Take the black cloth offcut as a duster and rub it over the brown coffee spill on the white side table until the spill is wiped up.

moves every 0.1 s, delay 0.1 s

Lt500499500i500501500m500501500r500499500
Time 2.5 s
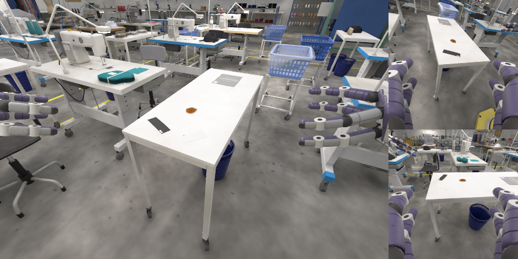C537 R596574370421530554555496583202t529383735i529616735m471616735r471384735e695624240 L382573370571541557568479430202t529617735i529383734m471383734r471617734e297623244

L503501502t500488500i500512500m500512500r500488500
L507502505500499501500i500512500m500512500
L515504512500498502500t500489500i500511500m500511500r500489500
L524505519500497502500t500494500i500511500m500511500r500489500
L533508526500497503500t500495500i500511500m500511500r500489500
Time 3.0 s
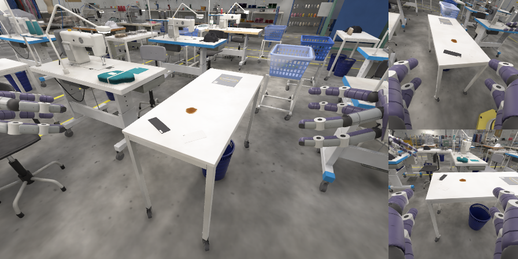C537 R596574370421530554555496583202t529383735i529616735m471616735r471384735e695624240 L386574374570543558570480431182t529604735i529396735m471396735r471604735e296620245

L539508530501496504500t500495500i500511500m500511500r500489500
L536507527501496503500t500493500i500511500m500511500r500489500
L525505518502497502500t500492500i500511500m500511500r500489500
L516504511t500492500i500511500m500511500r500489500
L514503510502499500500t500492500i500511500m500511500r500489500
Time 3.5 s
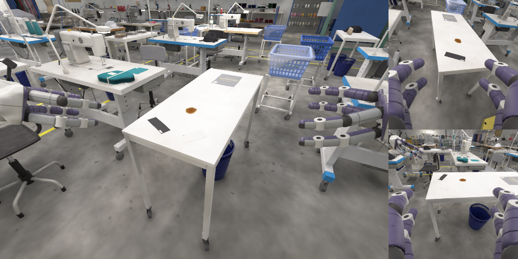C537 R596574370421530553555496584202t529383735i529616735m471616735r471384735e695624240 L402578386563548561574484435153t529593735i529414735m471414735r471586735e289597252

L516503511501498500500t500492500i500512500m500512500r500489500
L516502511501498501500t500491500i500512500m500512500r500488500
L514503511t500491500i500512500m500512500r500488500
L513503511502499501500t500490500i500512500m500512500r500488500e508512520
L514504511501499501500t500490500i500512500m500512500r500488500e511525524
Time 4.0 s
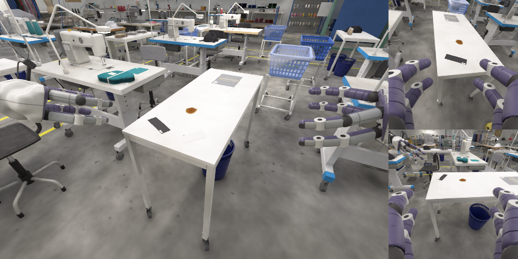C537 R596574370421530553555496584202t529383735i529616735m471616735r471384735e695624240 L410580392561548563576486437123t529580735i529431735m471431735r471569735e288587256

L515504511501498501500t500490500i500512500m500512500r500488500e515528528
L514504511t500491500i500512500m500512500r500488500e516526527
L515504511500498501500t500489500i500512500m500512500r500488500
L520506516500498502500t500488500i500505500m500505500r500495500
L529509522500497503500t500488500i500505500m500505500r500495500
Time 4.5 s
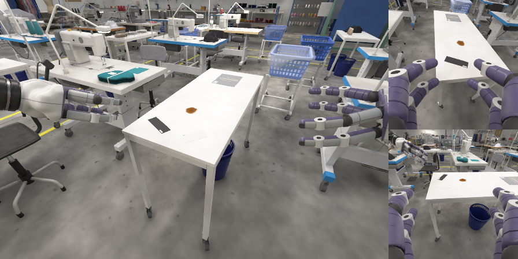C537 R596574370421530553555496584202t529383735i529616735m471616735r471384735e695624240 L417582398558549565578488439089t529564735i529449735m471449735r471551735e296599270

L537513528500496503500t500488500
L541514530501496504500t500498499i500506499m500506499r500494499
L542516531501495504500t500490497i500518496m500518496r500482496
L542518532501495504500t500497499i500504499m500504499r500496499
L540520531501495504500t500488499i500511498m500511498r500488498
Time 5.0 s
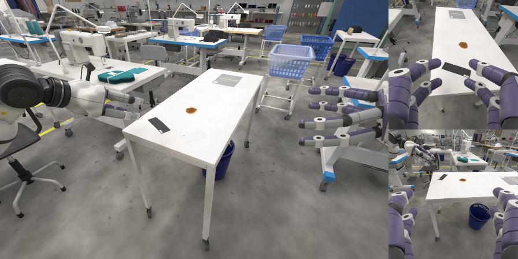C537 R596574370421530553555496584202t529383735i529616735m471616735r471384735e695624240 L437590413550553568583493444063t529549733i529461733m471461733r471540733e313610295

L538523531501495504500t500500501i500490502m500490502r500510502
L534524529501495504500t500501501
L527521524501496503500
L519517517501497502500
L512512510501498501500
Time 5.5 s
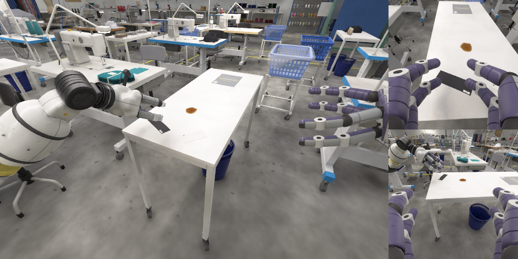C537 R596574370421530553555496584202t529383735i529616735m471616735r471384735e695624240 L454601428542557571587499450068t529547734i529453734m471453734r471547734e334616313

L506507505501499501500
L502503502
hold
hold
hold
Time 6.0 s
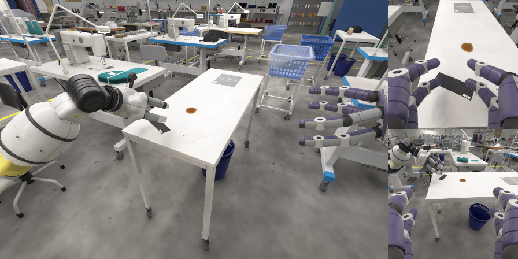C537 R596574370421530554555496583202t529383735i529616735m471616735r471384735e695624240 L456604430540557572587500451069t529547734i529453734m471453734r471547734e338618316

L501503502
L503507504
L504512506
L504515506
L503517505e504512496
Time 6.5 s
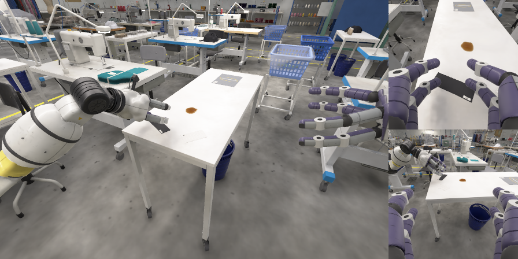C537 R596574370421530554555496583202t529383735i529616735m471616735r471384735e695624240 L457607432540557572587500451069t529547734i529453734m471453734r471547734e338619316

L503517504
L502514502
L500510500
L500507499
L500506500
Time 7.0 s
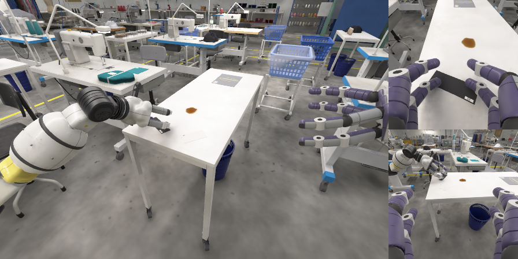C537 R596574370421530554555496583202t529383735i529616735m471616735r471384735e695624240 L458615433540557572587500451069t529547734i529453734m471453734r471547734e339624314

L500504500
hold
hold
L500502500500500500500m500499500
hold
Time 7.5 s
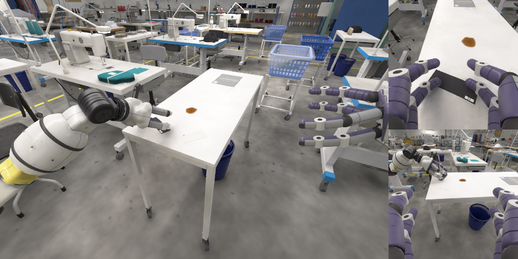C537 R596574370421530554555496583202t529383735i529616735m471616735r471384735e695624240 L458616433540556572587500451069t529547734i529453734m471453734r471547734e339624313

Lt500496500i500504500m500504500r500496500
L500503500
L500505500t500496500i500504500
Lt500496500i500504500m500504500r500496500
Lt500496500i500504500m500504500r500496500
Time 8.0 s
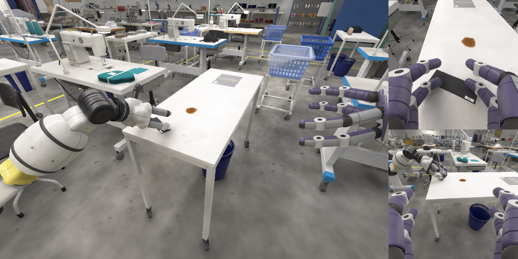C537 R596574370421530554555496583202t529383735i529616735m471616735r471384735e695624240 L458616433541556572587500451061t529543734i529457734m471455734r471546734e339625313

Lt500496500i500504500m500505500r500495500
Lt500496500i500504500
Lt500496500i500504500m500505500r500495500
Lt500496500i500504500m500505500r500495500
Lt500496500i500504500m500499500r500500501
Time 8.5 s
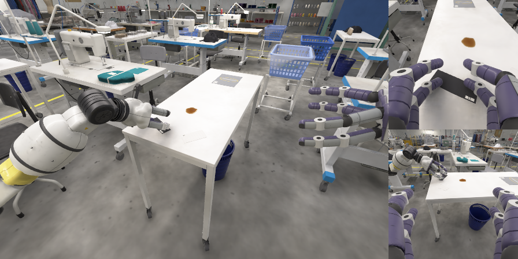C537 R596574370421530554555496583202t529383735i529616735m471616735r471384735e695624240 L458616433541556572587500451049t529537734i529463734m471458735r471543735e339625313

Lt500496500i500504500m500499500r500501500
Lt500496501i500504501r500501500
Lt500496500i500504500
Lt500496500i500504500
L500504500t500495500i500505500
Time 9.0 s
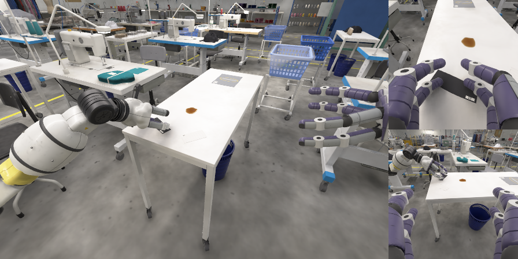C537 R596574370421530554555496583202t529383735i529616735m471616735r471384735e695624240 L458616433541556572587500451037t529530735i529468735m471459734r471542734e339625313

Lt500495500i500505500
Lt500495500i500505500
L500503500t500495500i500505500
Lt500495500i500505500
Lt500495500i500505500
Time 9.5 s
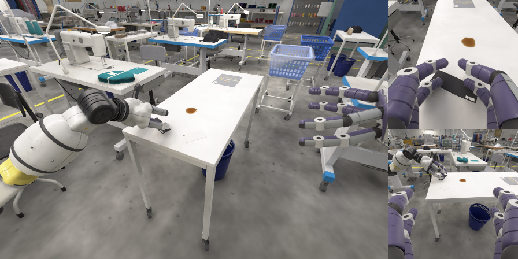C537 R596574370421530554555496583202t529383735i529616735m471616735r471384735e695624240 L458616433541556572587500451022t529523734i529475735m471459734r471542734e339624313

Lt500495500i500505500
Lt500495500i500505500
Lt500495500i500505500
Lt500495500i500505500
Lt500495500i500505500
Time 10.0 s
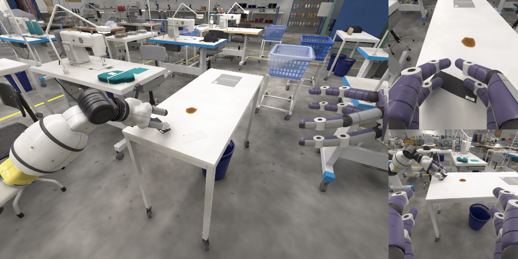C537 R596574370421530554555496583202t529383735i529616735m471616735r471384735e695624240 L458616433541556572587500451007t529515734i529483735m471459734r471542734e339624313

Lt500495500i500505500
L499502500t500495500i500505500
Lt500495500i500505500
Lt500495500i500506500
L500502500i500507499
